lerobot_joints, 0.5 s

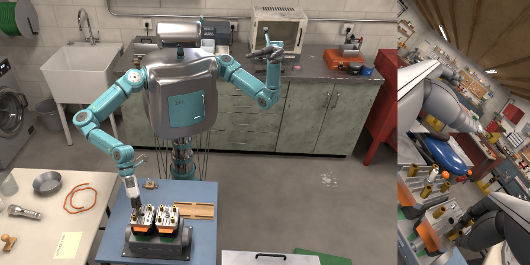R joints 53 62 -56 99 48 -59 42, 535 -369 990, 1 1 -100, 100 -8 1, 0, tips 9 36 124, 22 56 125, 7 44 70. L joints 75 22 -5 108 56 -69 85, 512 151 1552, 27 -96 5, -92 -28 -27, 96, tips 15 12 123, 21 -106 124, 4 -106 125. Torso joints 392. Base. Camera 1383 -418 2015, -73 28 -62, 36 93 0
{"right_j1.pos": 52.5, "right_j2.pos": 62.4, "right_j3.pos": -55.8, "right_j4.pos": 98.8, "right_j5.pos": 48.0, "right_j6.pos": -59.5, "right_j7.pos": 42.3, "right_grip.pos": 0, "right_thumb_x.pos": 8.7, "right_thumb_y.pos": 36.0, "right_thumb_z.pos": 124.4, "right_index_x.pos": 22.1, "right_index_y.pos": 55.7, "right_index_z.pos": 125.3, "right_middle_x.pos": 6.7, "right_middle_y.pos": 44.0, "right_middle_z.pos": 69.6, "left_j1.pos": 74.8, "left_j2.pos": 22.0, "left_j3.pos": -4.5, "left_j4.pos": 107.5, "left_j5.pos": 55.7, "left_j6.pos": -68.6, "left_j7.pos": 85.5, "left_grip.pos": 100, "left_thumb_x.pos": 15.1, "left_thumb_y.pos": 11.9, "left_thumb_z.pos": 123.1, "left_index_x.pos": 21.2, "left_index_y.pos": -105.6, "left_index_z.pos": 124.3, "left_middle_x.pos": 4.1, "left_middle_y.pos": -106.1, "left_middle_z.pos": 125.3, "t1.pos": 392.0, "forward.pos": 0.0, "left.pos": 0.0, "turn_left.pos": 0.0}

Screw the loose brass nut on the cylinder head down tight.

{"right_j1.pos": 52.5, "right_j2.pos": 62.4, "right_j3.pos": -55.8, "right_j4.pos": 98.9, "right_j5.pos": 47.9, "right_j6.pos": -59.5, "right_j7.pos": 42.4, "right_grip.pos": 0, "right_thumb_x.pos": 19.8, "right_thumb_y.pos": 46.9, "right_thumb_z.pos": 119.6, "right_index_x.pos": 18.0, "right_index_y.pos": 46.5, "right_index_z.pos": 121.1, "right_middle_x.pos": 6.7, "right_middle_y.pos": 44.0, "right_middle_z.pos": 68.8, "left_j1.pos": 74.8, "left_j2.pos": 22.0, "left_j3.pos": -4.5, "left_j4.pos": 107.6, "left_j5.pos": 55.7, "left_j6.pos": -68.6, "left_j7.pos": 85.5, "left_grip.pos": 100, "left_thumb_x.pos": 15.1, "left_thumb_y.pos": 11.9, "left_thumb_z.pos": 123.1, "left_index_x.pos": 21.2, "left_index_y.pos": -105.6, "left_index_z.pos": 124.3, "left_middle_x.pos": 4.1, "left_middle_y.pos": -106.1, "left_middle_z.pos": 125.3, "t1.pos": 392.0, "forward.pos": -0.1, "left.pos": 0.0, "turn_left.pos": 0.0}
